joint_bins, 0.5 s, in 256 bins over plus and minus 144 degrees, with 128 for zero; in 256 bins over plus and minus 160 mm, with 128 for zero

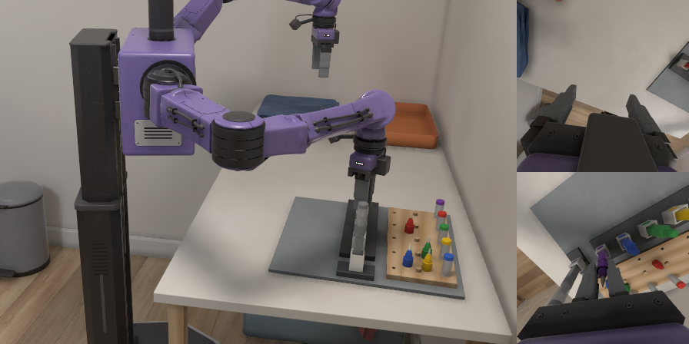R joints 87 69 93 104 53 111 -145, 493 -338 940, 0 0 -100, 59 81 0, 20. L joints 143 43 47 97 -22 -104 70, 501 241 1102, 0 0 -100, 0 -100 0, 94. Torso joints 733. Base. Camera 115 -1522 1506, 11 92 -38, 99 -11 4

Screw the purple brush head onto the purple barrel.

122 128 134 128 125 130 176 1 128 128 128 128 128 128 128 255 129 128 128 128
